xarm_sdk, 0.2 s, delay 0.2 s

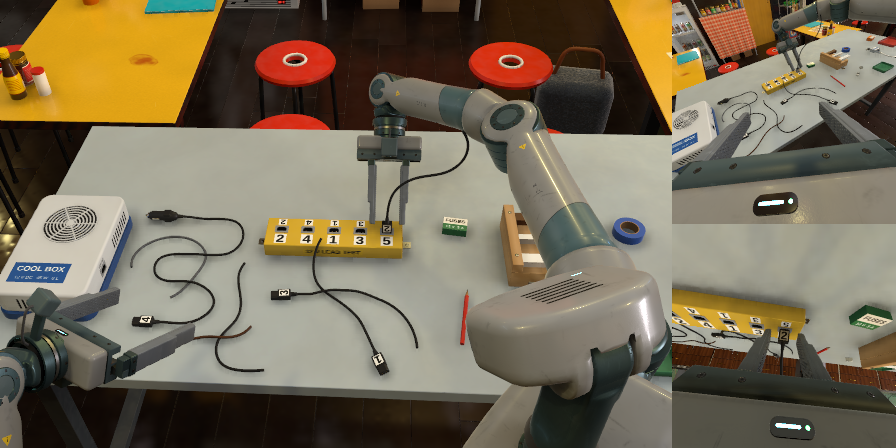R 594 -477 858, -41 58 -71, -81 -58 0, 48. L 608 76 1073, 12 -87 -48, -99 -15 2, 128. Camera -11 384 1836, 47 -55 -69, -77 -63 -3
right.set_servo_cartesian([593.6, -477.3, 857.6, -179.8, 44.9, -54.4])
right.set_gripper_position(318)
left.set_servo_cartesian([608.3, 76.2, 1073.3, 177.3, -61.0, -79.0])
left.set_gripper_position(850)

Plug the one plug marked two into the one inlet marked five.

right.set_servo_cartesian([608.3, -498.8, 886.2, -179.7, 37.5, -54.4])
left.set_servo_cartesian([608.2, 76.1, 1073.4, 177.5, -61.1, -79.1])
